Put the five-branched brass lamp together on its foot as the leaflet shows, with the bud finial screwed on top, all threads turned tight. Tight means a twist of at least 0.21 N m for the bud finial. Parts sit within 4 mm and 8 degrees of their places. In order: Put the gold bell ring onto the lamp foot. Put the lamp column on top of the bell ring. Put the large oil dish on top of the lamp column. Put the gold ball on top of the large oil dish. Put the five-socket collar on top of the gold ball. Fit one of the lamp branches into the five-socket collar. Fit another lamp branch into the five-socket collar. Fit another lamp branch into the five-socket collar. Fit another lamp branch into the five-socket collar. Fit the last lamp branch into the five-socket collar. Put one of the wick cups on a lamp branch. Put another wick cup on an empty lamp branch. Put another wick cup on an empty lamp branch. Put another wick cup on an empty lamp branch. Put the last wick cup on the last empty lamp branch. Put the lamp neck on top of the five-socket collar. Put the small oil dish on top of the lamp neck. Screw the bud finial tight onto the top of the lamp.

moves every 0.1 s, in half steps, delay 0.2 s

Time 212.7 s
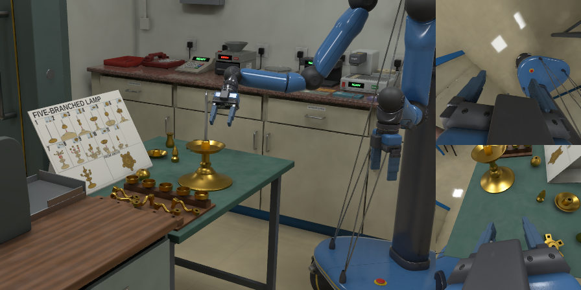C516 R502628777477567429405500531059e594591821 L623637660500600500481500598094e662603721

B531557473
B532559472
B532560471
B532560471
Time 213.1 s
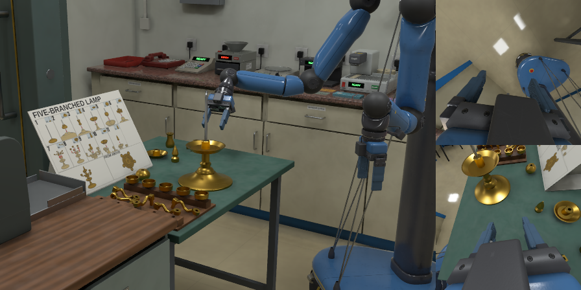C516 R493628764471567431408500538059e589591800 L605637638500600500489500599094e649603695

B531559472
B529555474
B527551476
B525546478
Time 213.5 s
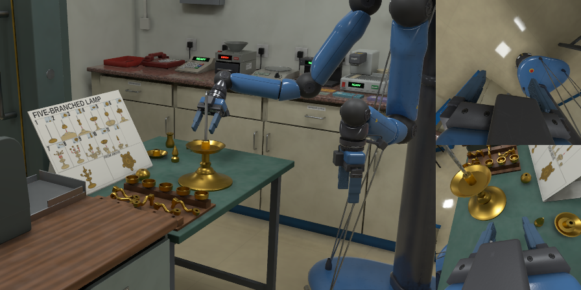C516 R484628751466567434411500546059e583591779 L584637616500600500497500600094e633603669

B521540481
B517534484
B513526488
B510518491
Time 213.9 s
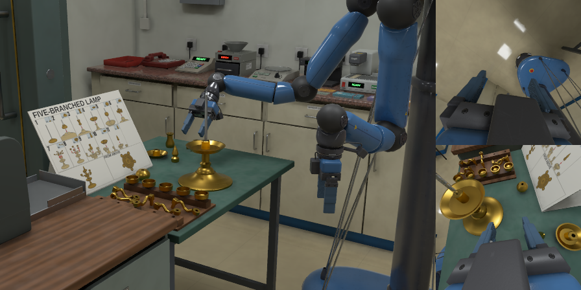C516 R476628742461567437415500552059e577591765 L567637601500600500504500600094e621603652

B505509495
hold
hold
hold
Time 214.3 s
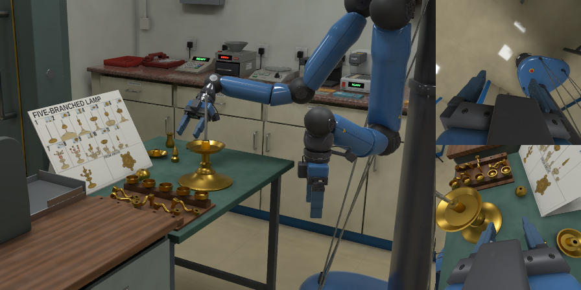C516 R473628739460567438416500554059e575591761 L561637596500600500506500600094e617603648

hold
hold
hold
hold
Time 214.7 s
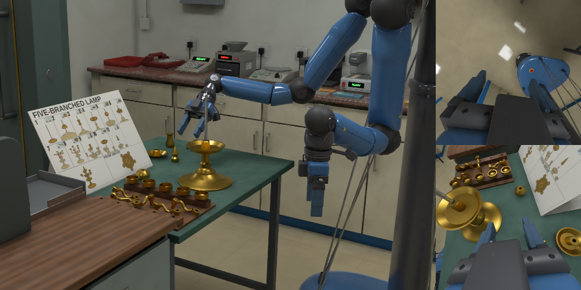C516 R474628740460567437416500554059e575591761 L562637597500600500506500600094e617603648

hold
B500501500
B503506497
B508515492
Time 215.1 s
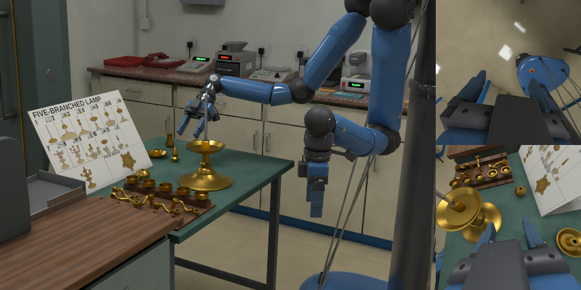C516 R474628740460567437416500554059e575591761 L562637597500600500506500600094e617603648

B515526486
B520536482
B525545478
B528551474
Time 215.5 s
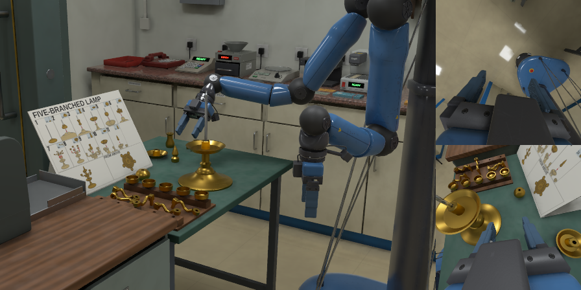C516 R470628738458567438417500556059e572591753 L554636592500600500509500600094e609603639

B530554471
B531554471
B531553472
B529551473
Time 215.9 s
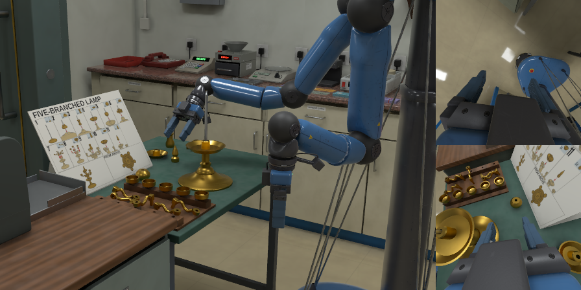C516 R460628729453567442422500563059e562591736 L531637576500600500517500599094e590603619

B525546476
B521538480
B516529485
B510519490
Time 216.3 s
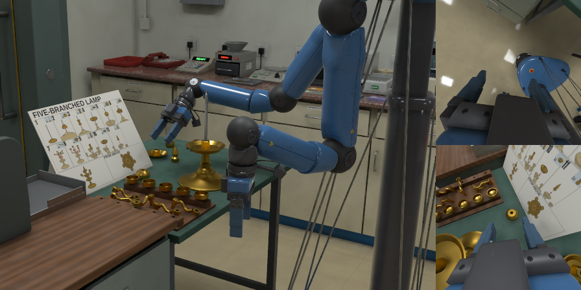C516 R448629722449567446427500569059e552591722 L508637564500600500524500597094e571603603

B504509495
hold
hold
hold
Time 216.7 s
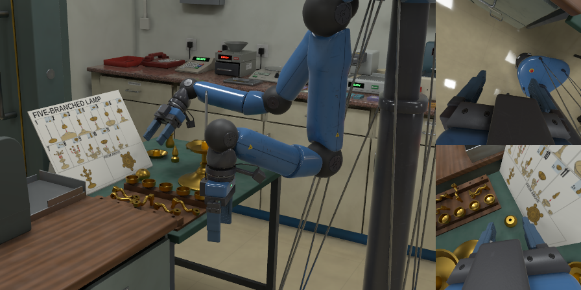C516 R445629720448567448429500571059e549591719 L500637561500600500527500596094e566603599

hold
hold
R498508499
R500520500
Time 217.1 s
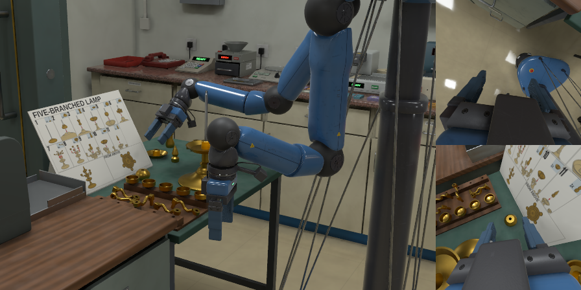C516 R446628720447567447429500571059e550591719 L501637561500600500527500596094e566603599

R500536500
R500548500
R500554500
R500552497
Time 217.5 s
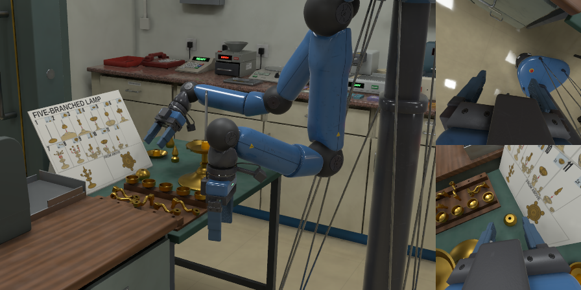C516 R445634720448567447429500570059e549591719 L501637561500600500527500596094e566603599

R498542496
R498528496
R498514499
R498506499
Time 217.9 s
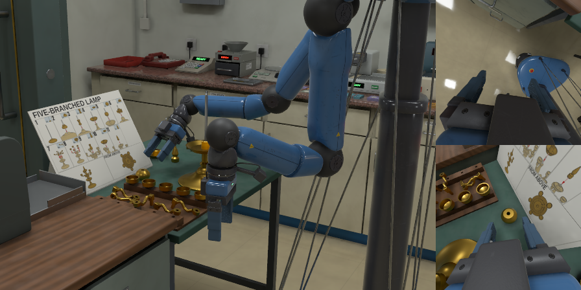C516 R445645719448567447429500570059e548590719 L501637561500600500527500596094e566603599

R498502499
hold
hold
hold
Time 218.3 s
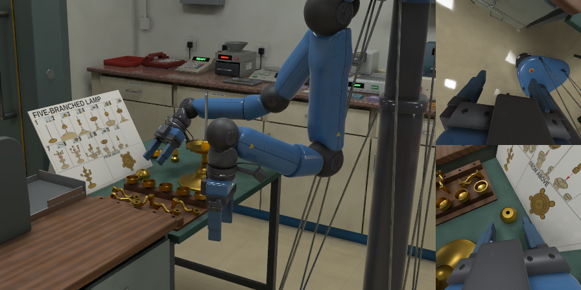C516 R445646719447567447429500571059e547590719 L501637561500600500527500596094e566603599

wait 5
R497504497
R491512492
R482522484
R475530476
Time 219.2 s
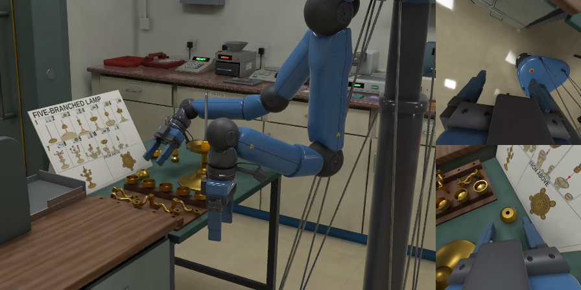C516 R444647718448567447429500570059e546589719 L501637561500600500527500596094e566603599

R472536474
R472534474
R481524482
R490514487
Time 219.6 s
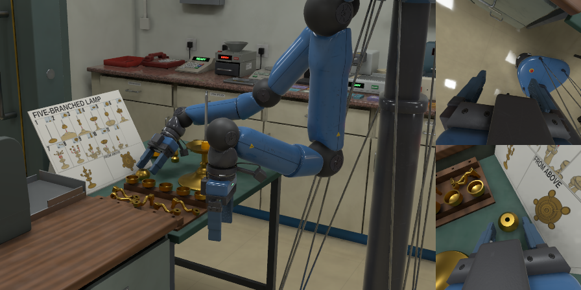C516 R438655713448567447429500570059e538584720 L501637561500600500527500596094e566603599

R497506495
hold
hold
R500500500498500499460
